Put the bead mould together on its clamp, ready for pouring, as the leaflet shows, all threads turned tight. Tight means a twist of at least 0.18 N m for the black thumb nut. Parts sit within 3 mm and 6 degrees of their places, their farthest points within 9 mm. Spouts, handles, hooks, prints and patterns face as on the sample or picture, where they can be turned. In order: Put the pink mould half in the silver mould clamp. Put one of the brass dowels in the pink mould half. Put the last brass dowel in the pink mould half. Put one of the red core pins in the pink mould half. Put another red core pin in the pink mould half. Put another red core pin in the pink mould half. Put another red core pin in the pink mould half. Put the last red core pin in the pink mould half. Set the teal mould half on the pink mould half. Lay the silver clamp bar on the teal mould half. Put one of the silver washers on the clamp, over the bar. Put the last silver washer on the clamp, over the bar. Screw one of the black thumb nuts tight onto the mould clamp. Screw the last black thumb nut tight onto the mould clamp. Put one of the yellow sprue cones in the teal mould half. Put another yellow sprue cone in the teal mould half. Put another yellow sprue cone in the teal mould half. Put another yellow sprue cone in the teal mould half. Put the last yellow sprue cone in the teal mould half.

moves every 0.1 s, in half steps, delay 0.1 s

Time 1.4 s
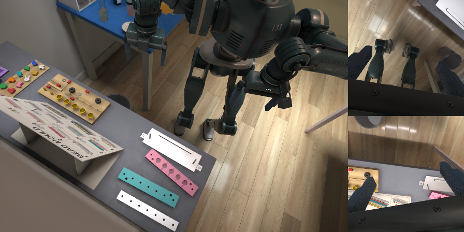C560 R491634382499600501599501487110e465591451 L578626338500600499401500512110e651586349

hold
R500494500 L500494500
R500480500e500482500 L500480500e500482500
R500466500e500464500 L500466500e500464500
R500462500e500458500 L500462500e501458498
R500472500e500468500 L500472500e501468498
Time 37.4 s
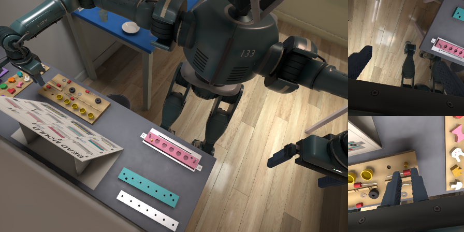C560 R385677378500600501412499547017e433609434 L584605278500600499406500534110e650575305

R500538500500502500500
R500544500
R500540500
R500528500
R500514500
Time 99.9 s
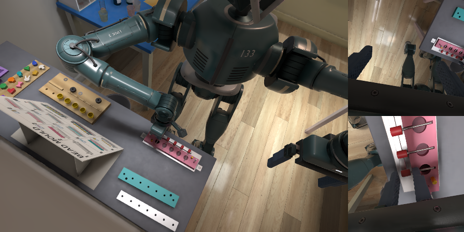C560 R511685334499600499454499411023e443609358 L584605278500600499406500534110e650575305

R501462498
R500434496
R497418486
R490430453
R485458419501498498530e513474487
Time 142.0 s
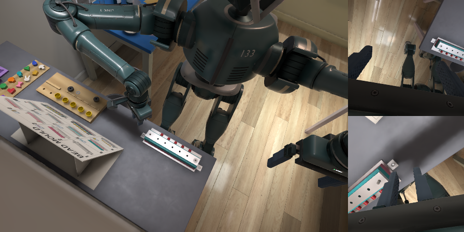C560 R482671344497600498444500583026e428602397 L584605278500600500406500534110e650575305

R405502555503508495500
R405502555
R405500555500502500500
R405500555
R406500554e537530590
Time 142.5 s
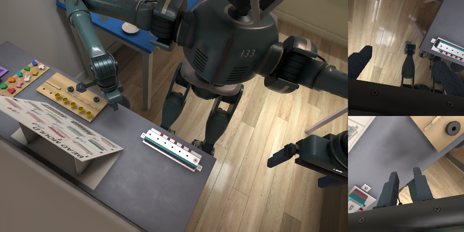C560 R458671358500600500449500586026e432609431 L584605278500600500406500534110e650575305

R408500555502500501500e536528578
R408500555e536526566
R406500554e532518554
R407502552e528514542
R418516547e523512534
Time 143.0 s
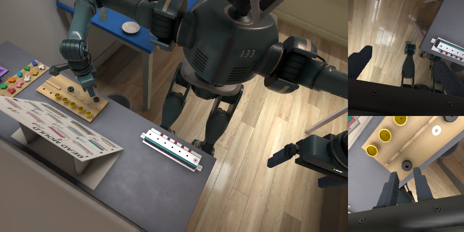C560 R433671372500600500449500586026e441615447 L584605278500600499406500534110e650575305

R432530539e516508522
R459538523
R483534508
R497522501
hold
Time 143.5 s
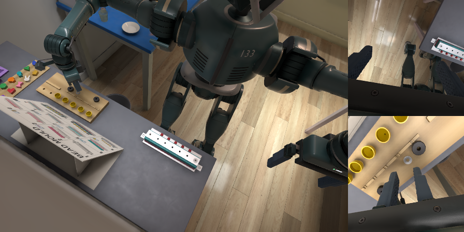C560 R421679378500600501449499586026e442616450 L584605278500600499406500534110e650575305

hold
hold
R496510502
R491524503500498500500
R491534503
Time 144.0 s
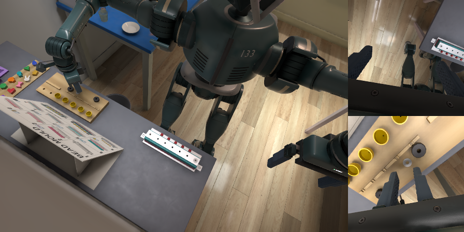C560 R421682379500600501448499585026e442616450 L584605278500600499406500534110e650575305

R494536501
R497530501
R499522502499500502500
hold
R500504500
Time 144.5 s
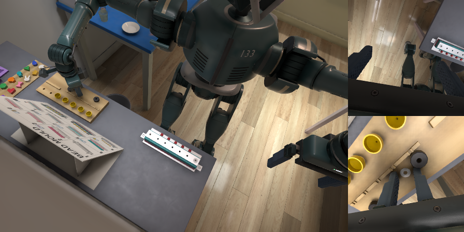C560 R420688379499600500448499585026e442615449 L584605278500600499406500534110e650575305

hold
R500502500500500500497
hold
R500502500500500500497
hold
R500502500500500500497
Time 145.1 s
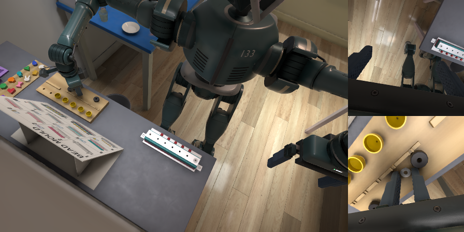C560 R420688379500600500448500585020e442615449 L584605278500600499406500534110e650575305

hold
R500502500500500500497
hold
hold
R500502500500500500496
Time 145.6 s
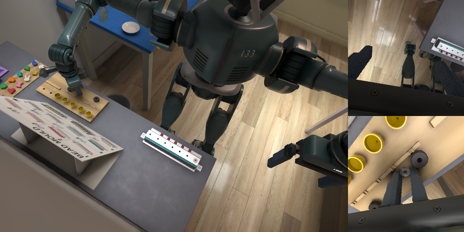C560 R420688379500600500447500585016e442615449 L584605278500600499406500534110e650575305

R500502500500500500509
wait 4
R500498500
R500494500
R500488500
R500484500e503510502
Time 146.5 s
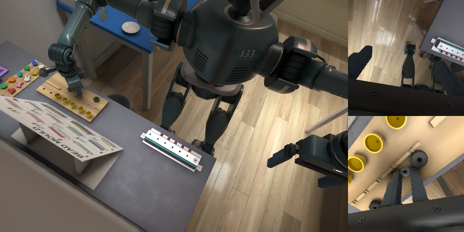C560 R420687379500600500447500585016e442615449 L584605278500600500406500534110e650575305

R500480500
R500482500
R500488500
hold
hold
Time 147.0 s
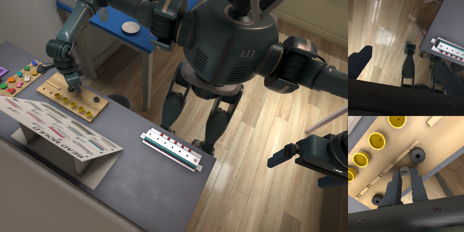C560 R420683379500600500447500585016e442616450 L584605278500600499406500534110e650575305

R500500500
R500496500
R500482500
R504462498
R518442490501494498500
R538432477501486498500
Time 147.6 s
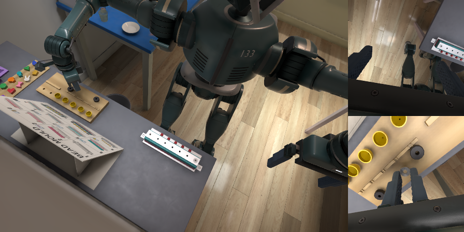C560 R421676378500600500446500584016e443616450 L584605278500600499406500534110e650575305

R564452460500474500500
R587480446500466500500e477496466
R597498441500460500500
R599500438500460500500
R601502439501460498500
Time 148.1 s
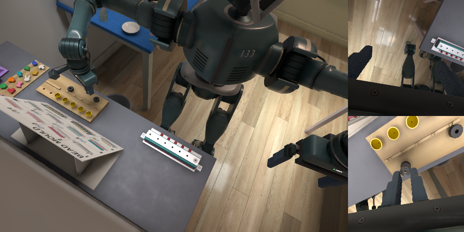C560 R443670366499600500424499565016e436613440 L584605278500600499406500534110e650575305

R599500438499462497500
R598500440498462499500
R598500440498462499500
R600500441498460499500
R601498439499460497500e490464363
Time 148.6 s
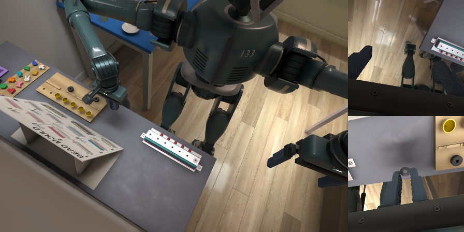C560 R468670350499600500406499534016e428605413 L584605278500600499406500534110e650575305

R601498439498462499500e504462357
R598498440500462500500
R596500443500462500500
R588500447499466497500
R568500461499474497500
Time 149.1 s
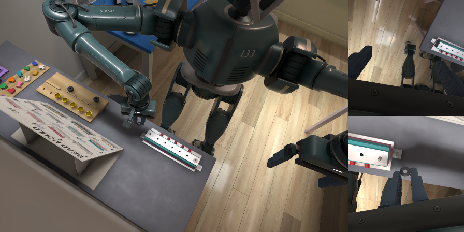C560 R493670336499600500400499501016e433598377 L584605278500600499406500534110e650575305

R543500473498482499500
R521498485
hold
R500500500
hold
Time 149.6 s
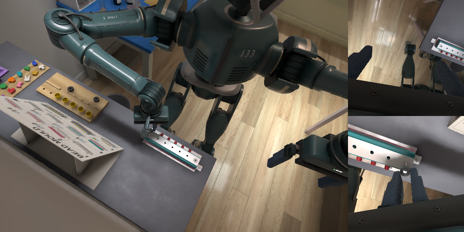C560 R499669332500600499400500493016e436598369 L584605278500600499406500534110e650575305

hold
hold
R499514502
R499526502e504506493
R500530500
R500524500500498500500
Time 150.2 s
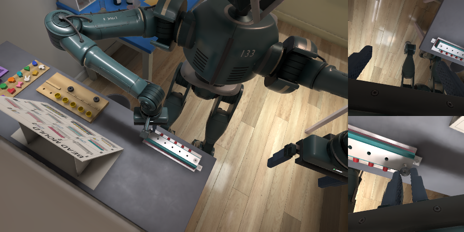C560 R499674332500600500400500493016e436599369 L584604278500600499406500534110e650574305

R501516503
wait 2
R501500498
hold
R501504498
R501510498
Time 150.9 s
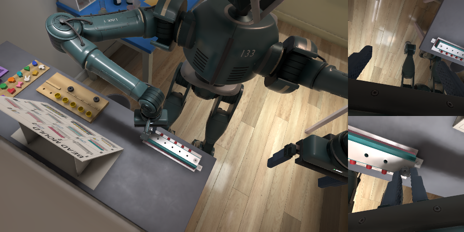C560 R499676332500600500400500493016e437600368 L584605278500600500406500534110e650574305

R500516500
R500518500
R498512499
hold
R500500500
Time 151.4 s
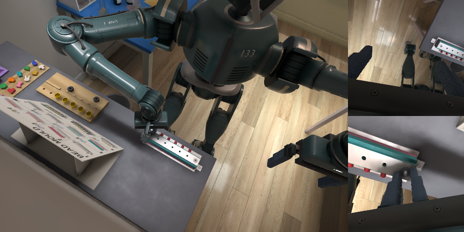C560 R499679332500600500400500492016e437602367 L584605278500600499406500534110e650574305

hold
R500500500500500500510
hold
hold
hold
hold
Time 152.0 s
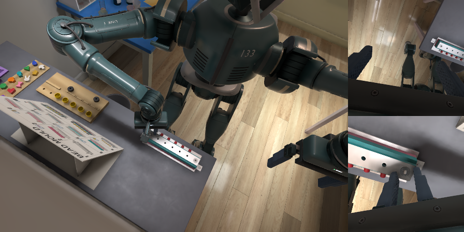C560 R499679332500600500400500493026e437602367 L584605278500600499406500534110e650574305

hold
R496484502
R488468507
R462466526
R434476543500500500509
R414488556500498500500
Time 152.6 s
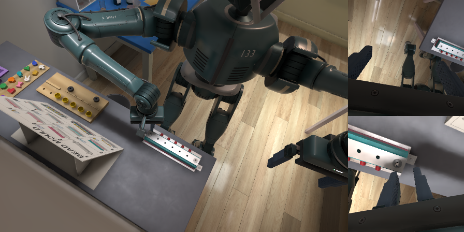C560 R492673337500600500400500493030e432600379 L584605278500600500406500534110e650574305

R407496559
R405500563502498501500
R404500564502498501500
R402500563502498501500
R402500563502498501500
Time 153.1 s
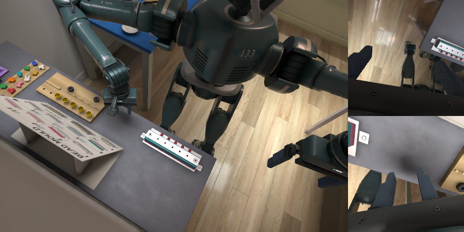C560 R468672353500600500400500491035e428606416 L584605278500600500406500534110e650574305

R405500563502498501500
R407502564502498501500e541536610
R409502560
R419504552500498500500
R443514537
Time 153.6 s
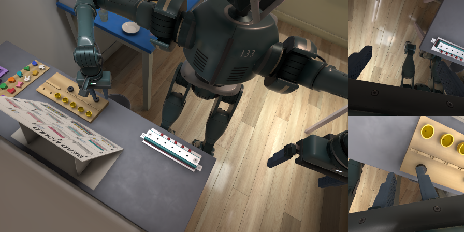C560 R444673368500600500401500489035e438614443 L584605278500600500406500534110e650575305

R471524519
R490518505
R497508501
hold
hold
hold
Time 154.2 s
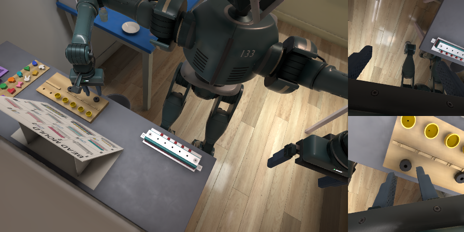C560 R440676370500600501401500489035e439614445 L584605278500600499406500534110e650575305

hold
R500500500500490500500
R500500500500478500500
R500500500500462500500
R500500500500448500500
R500500500500440500500
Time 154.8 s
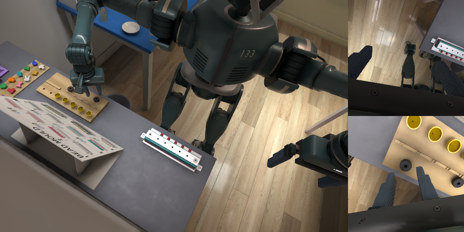C560 R440676370500600501405500469035e439614445 L584605278500600499406500534110e650575305

R500502500500436500500e501502503
R501502498500434500500
R500500500500434500500
R500500500500434500500
R500502500498434499500e502502504
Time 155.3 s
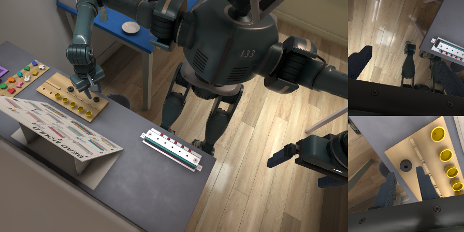C560 R440676370499600501437500422035e439613445 L584605278500600500406500534110e650575305

R500502500500434500500
R500500500500434500500
R500500500500434500500
R502502501500434500500e501502498
R500502500500434500500
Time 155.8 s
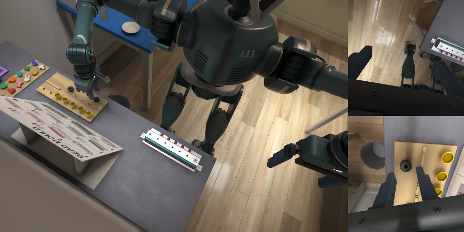C560 R440677370500600500492500400035e439613445 L584605278500600499406500534110e649575305

R500502500500434500500
R499502502502434501500
R500504500502438501500e498500499
R500524500500454500500
R498546499500474500500
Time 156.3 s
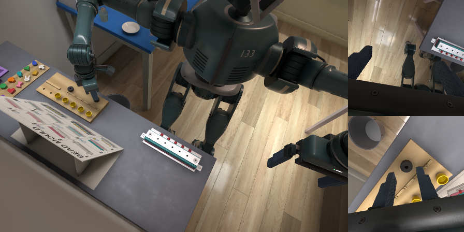C560 R440678370499600501547501412035e439613445 L584605278500600500406500534110e650575305

R499548502
R500536500500498500483
R500518500
hold
hold
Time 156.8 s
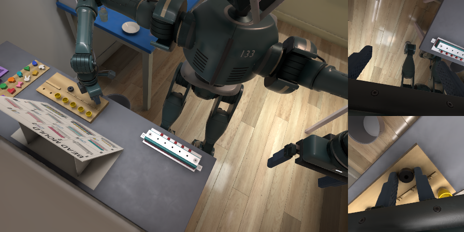C560 R440687370499600501554501416024e438612443 L584605278500600499406500534110e649575305

hold
hold
R500482500
R500460500
R504430498500498500500e509510513
R512412493501494498500e503508507
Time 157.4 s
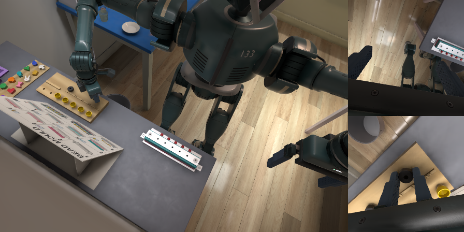C560 R440681370499600500554501416024e439613445 L584605278500600499406500534110e650575305

R540426475501478498500e486498477
R570454457501462498500e469484444
R590478441500452500500e461478420
R598492440500448500500
R599498438500446500500
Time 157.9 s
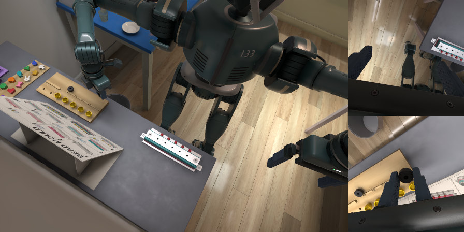C560 R455667361499600501575501434024e431609430 L584605278500600500406500534110e650575305

R599500438501446498500
R599500438499446497500
R599500438498446499500e496466357
R598500440498446499500
R598500440500446500500
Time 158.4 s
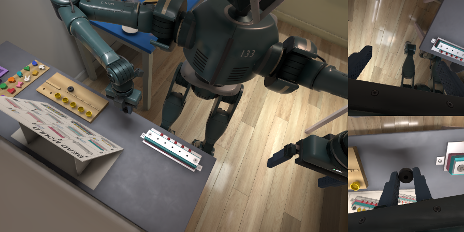C560 R481667346499600501597502477024e428600393 L584605278500600499406500534110e649575305

R599500438499446497500
R599500438499446497500
R598498440498448499500e562486378
R598498440498448499500
R598498440500446500500
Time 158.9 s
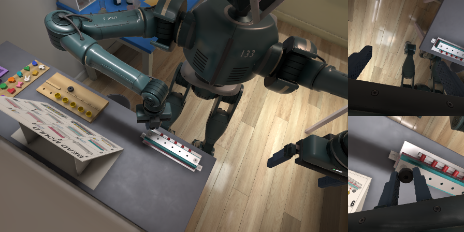C560 R506667330499600500597501525024e442597359 L584605278500600499406500534110e649575305

R599500442500446500500
R598498440498446499500
R597498441499448497500
R593498444499450497500e587502439
R586500448498452499500
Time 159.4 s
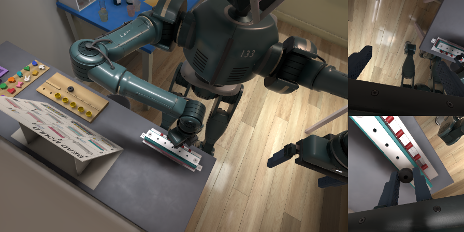C560 R532667315499600501574500567024e465598338 L584605278500600499406500534110e649575305

R565500458498464499500
R542500472498476499500
R519500486498488499500
hold
hold
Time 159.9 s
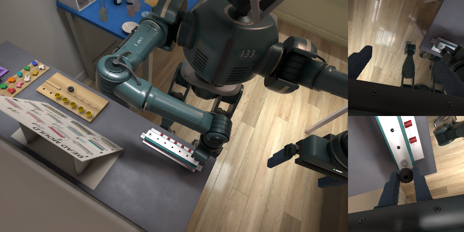C560 R544667307499600499555501583024e475599333 L584605278500600499406500534110e649575305

hold
hold
R497516498500492500500
R495532497500484500500
R494536498500486500500
R496530500500492500500
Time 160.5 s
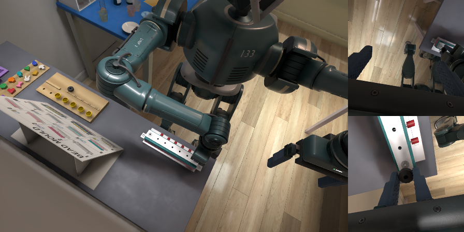C560 R544671307499600499549501587024e475602333 L584605278500600499406500534110e650575305

R498518499
R500508500500498500500
hold
R500500500
hold
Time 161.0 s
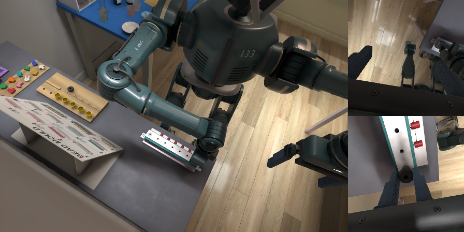C560 R543674307499600499547501588024e475604333 L584605278500600499406500534110e650575305

R500504500
R501508503
R501514503
R502514501
R500510500
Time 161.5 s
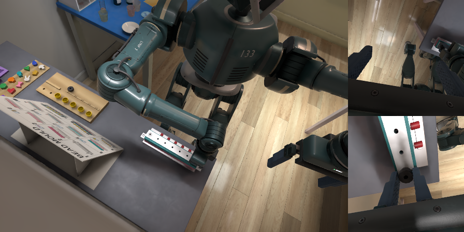C560 R543676307500600499547501588023e475605333 L584605278500600499406500534110e650575305

hold
hold
R500502500500524500500
R500502500500550500500
R500502500500578500500
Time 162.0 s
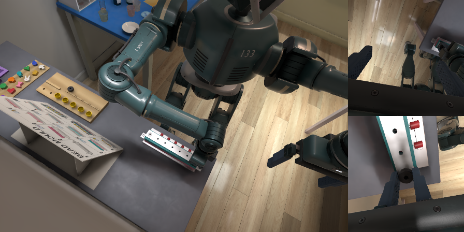C560 R543677307499600499556501583023e475605333 L584605278500600499406500534110e650575305

R500502500500598500500
R500502500500608500500
R500502500500610500500
R500502500501610498500e500498500
R500502500501610498500
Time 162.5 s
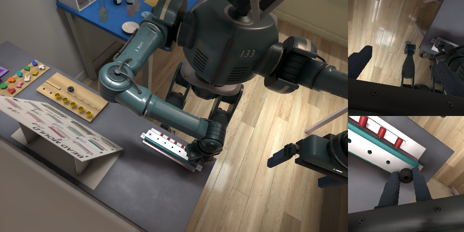C560 R543677307499600499600501509023e475605333 L584605278500600499406500534110e650575305

R498502499500610500500
R498502499500608500500
R498502499500610500500
R498502499500610500500
R497502501500610500500
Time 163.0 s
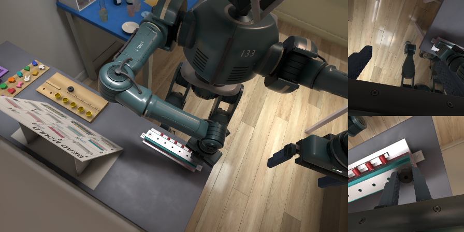C560 R544677307499600500563500422023e475605332 L584605278500600499406500534110e650574305

R497502501500608500500e503494499
R497502501500608500500
R497502501500610500500
R497502501500610500500
R497502501500608500500
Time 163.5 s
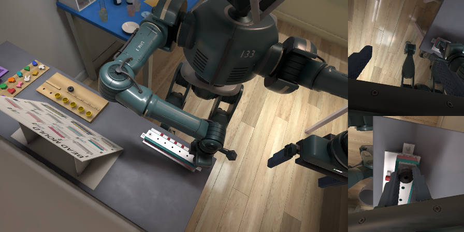C560 R544677307499600499471499404023e476604332 L584605278500600500406500534110e650575305

R497502501500608500500
R499502502500610500500
R499502502500610500500
R499502502500608500500
R499502502500608500500
